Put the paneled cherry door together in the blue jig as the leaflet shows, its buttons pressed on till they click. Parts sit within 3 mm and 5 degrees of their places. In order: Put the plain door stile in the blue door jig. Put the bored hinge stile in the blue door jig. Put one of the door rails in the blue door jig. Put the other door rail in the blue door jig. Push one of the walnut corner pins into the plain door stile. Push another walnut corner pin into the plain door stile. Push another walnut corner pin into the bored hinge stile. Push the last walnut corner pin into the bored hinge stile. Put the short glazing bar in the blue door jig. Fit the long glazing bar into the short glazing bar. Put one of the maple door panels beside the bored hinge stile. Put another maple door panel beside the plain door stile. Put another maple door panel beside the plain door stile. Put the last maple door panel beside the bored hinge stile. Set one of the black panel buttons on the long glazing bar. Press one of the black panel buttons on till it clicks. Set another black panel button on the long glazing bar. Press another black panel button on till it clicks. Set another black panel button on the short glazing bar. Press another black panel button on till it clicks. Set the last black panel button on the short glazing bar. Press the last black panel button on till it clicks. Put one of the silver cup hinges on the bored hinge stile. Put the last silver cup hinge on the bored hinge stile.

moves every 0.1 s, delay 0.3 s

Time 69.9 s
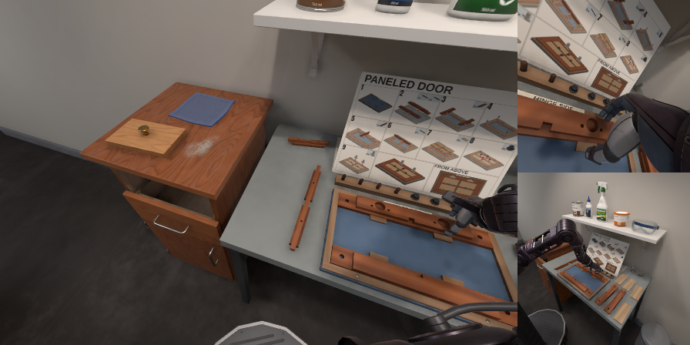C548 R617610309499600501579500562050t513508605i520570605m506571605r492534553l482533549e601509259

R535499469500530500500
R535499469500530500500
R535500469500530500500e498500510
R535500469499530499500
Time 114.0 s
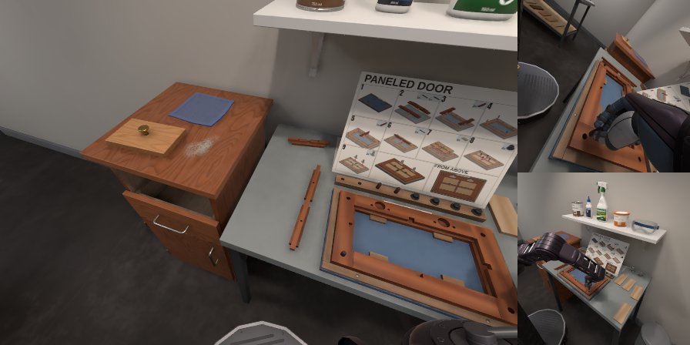C548 R621605269500600501418499557002t513531604i520546605m505546606r491535550l482534546e605516229

R498503500501500499500e501504495
R497507499503500499500
R497511499
R498513500
R499513501
R499510501
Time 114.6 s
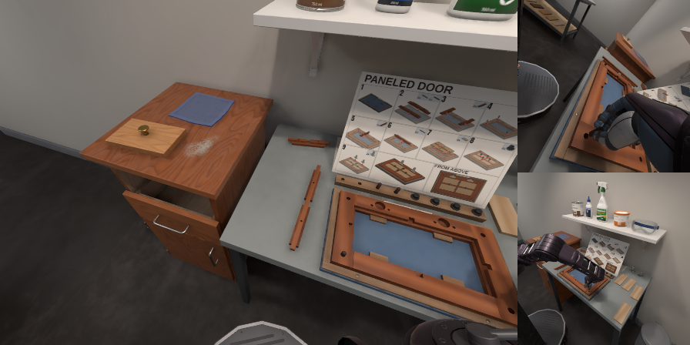C548 R621606269501600502418499557002t513531604i520546605m505546606r491535550l482534546e605517227

hold
hold
R499500501500500499500
hold
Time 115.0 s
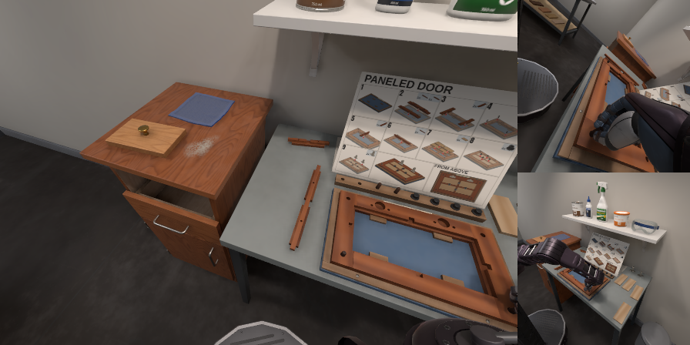C548 R620612269500600503418499557002t513531604i520546605m505546606r491535550l482534546e606520227

hold
R499499500
R499502500
R499507500
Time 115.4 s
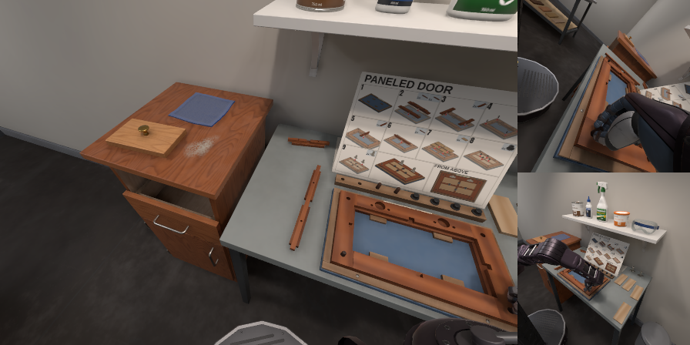C548 R620612269501600503418499557002t513531604i520546605m505546606r491535550l482534546e606520227

R499510501
R499508501
Rt500502499i499498499m500498499
R499501500t499500500i500499500m500499500
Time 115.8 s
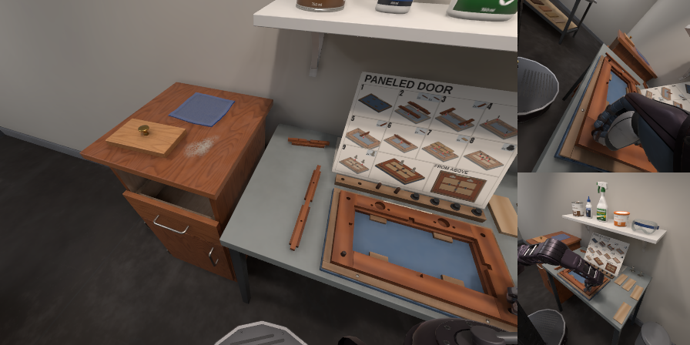C548 R621614269501600503418499557002t513531604i520546605m505546606r491535550l482534546e607522228

Rt500498500i500502500m500502500
Rt500496500i500505500m500505500
Rt500496500
hold
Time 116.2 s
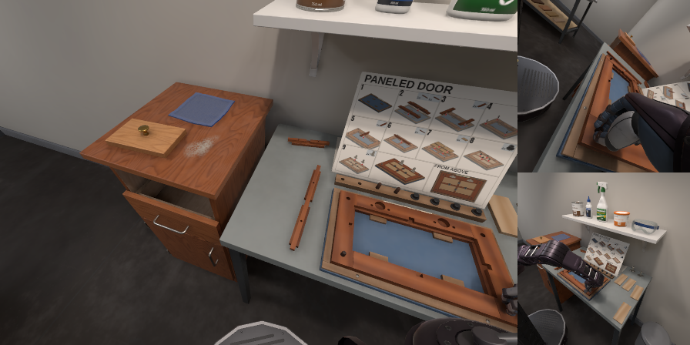C548 R621615269501600503418499557003t512530604i520546605m505546606r491535550l482534546e608522228

Rt500497500i500502500
hold
R499495501t500498500
R499486501
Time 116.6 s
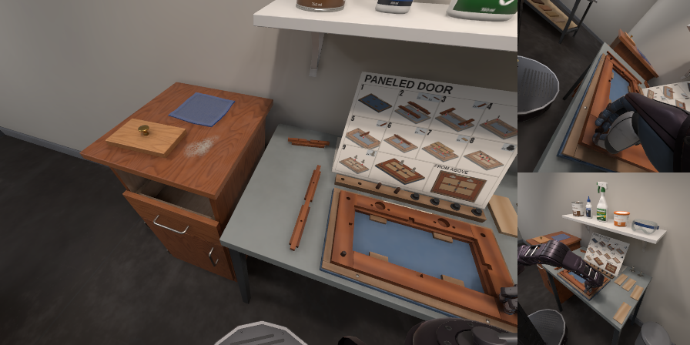C548 R621615269501600503418499557011t512527604i520551605m505551606r491535550l482534546e608522228

R503476504499504500500t500501500i500501500m500502500r500500501l500500501
R511471509498509501500r500500502
R520473514498515502500t500499500i500502500m500502499r500500503
R526483517498518501500r500500502l500500501
R524492515499517500500m500501500r500500502l500500501
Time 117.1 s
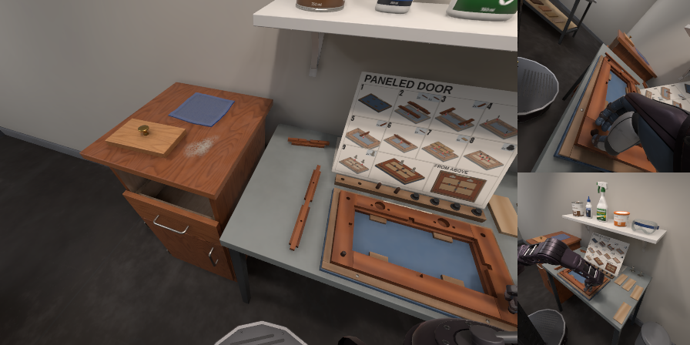C548 R622609270501600502420500560013t512526604i520552605m505552606r491535551l482534546e605518228

R519497512500514500500l500500501
R511498508500509500500l500500501
Rr500499501
hold
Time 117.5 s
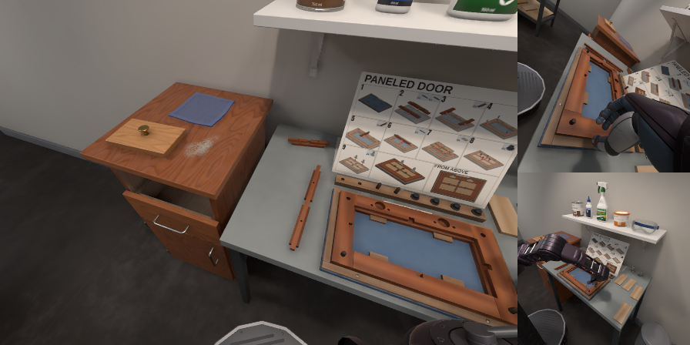C548 R631603275500600500435500576016t512525604i520554605m505553605r491535553l481534547e606518231

Rl501500501
Rt500500501r500499501
B500500501
Rl500499501 B502503509
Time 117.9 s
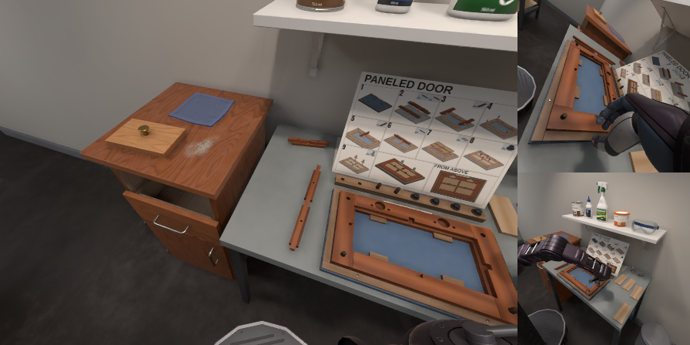C548 R633603277500600500439500579016t512525604i520554605m505554605r491534555l482534549e606518231

B506508525
B510513542
B513517556
B515520564
B516520566
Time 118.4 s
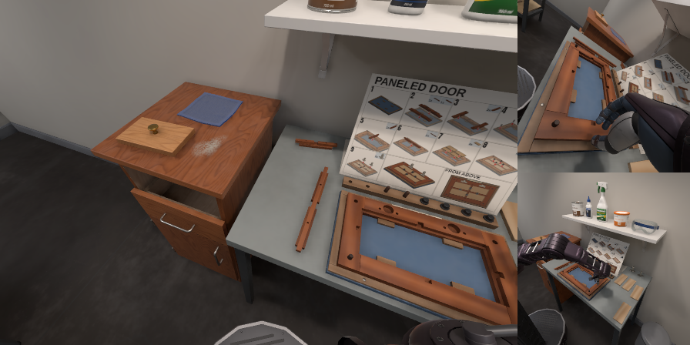C548 R633603277500600500439500579016t512525605i520554605m505554605r492533555l482533550e605518232

B515519563
B513517556
B509513543
B506508527
